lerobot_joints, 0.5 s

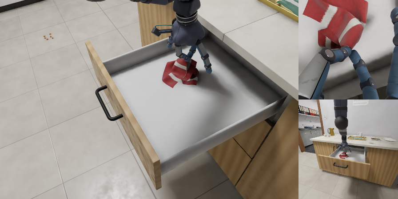R joints -16 -7 81 0 -66 3, 263 74 693, 13 4 -99, 97 22 14, 0, tips 0 -4 146, 90 0 145, 3 9 147, -89 0 145. Torso joints 462. Base. Camera -106 -419 1204, 25 59 -77, 88 -46 -6
{"j1.pos": -15.7, "j2.pos": -7.1, "j3.pos": 81.0, "j4.pos": 0.2, "j5.pos": -66.1, "j6.pos": 2.8, "grip.pos": 0, "thumb_x.pos": 0.0, "thumb_y.pos": -3.5, "thumb_z.pos": 146.3, "index_x.pos": 89.9, "index_y.pos": 0.4, "index_z.pos": 145.3, "middle_x.pos": 3.3, "middle_y.pos": 8.6, "middle_z.pos": 147.0, "ring_x.pos": -89.5, "ring_y.pos": 0.1, "ring_z.pos": 145.1, "t1.pos": 461.7, "forward.pos": 0.0, "left.pos": 0.0, "turn_left.pos": 0.0}

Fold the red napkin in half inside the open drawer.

{"j1.pos": -5.3, "j2.pos": -9.2, "j3.pos": 77.3, "j4.pos": -1.5, "j5.pos": -64.9, "j6.pos": -12.2, "grip.pos": 0, "thumb_x.pos": 0.0, "thumb_y.pos": 28.9, "thumb_z.pos": 119.3, "index_x.pos": 89.5, "index_y.pos": 0.4, "index_z.pos": 145.5, "middle_x.pos": 0.1, "middle_y.pos": -36.3, "middle_z.pos": 104.0, "ring_x.pos": -89.6, "ring_y.pos": 0.1, "ring_z.pos": 145.1, "t1.pos": 461.7, "forward.pos": 0.0, "left.pos": 0.0, "turn_left.pos": 0.0}
